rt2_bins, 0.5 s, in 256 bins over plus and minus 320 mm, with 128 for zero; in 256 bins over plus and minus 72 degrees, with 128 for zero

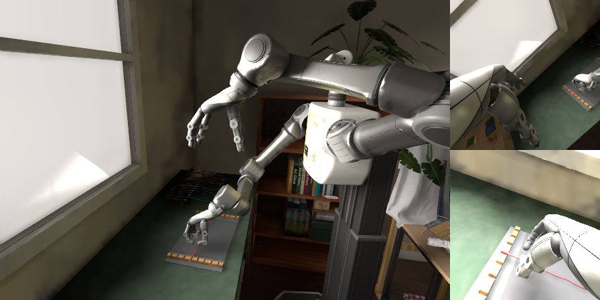R 582 123 53, 6 32 -95, 98 -20 0, 4, tips 17 36 122, 18 65 124, 7 47 80, -11 43 71. L 482 382 547, 0 0 -100, -94 34 0, 104, tips 9 10 133, 25 -112 135, 6 -113 135, -11 -113 131. Base. Camera 451 1007 718, 2 -96 -29, -100 -3 2

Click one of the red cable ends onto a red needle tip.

0 127 132 127 128 128 128 246 128 128 128 128 128 128 128 128 128 128 128 128 128 128 128 128 128 128 0 128 128 128 128 128 128 128 128 128 128 128 128 128 128 128
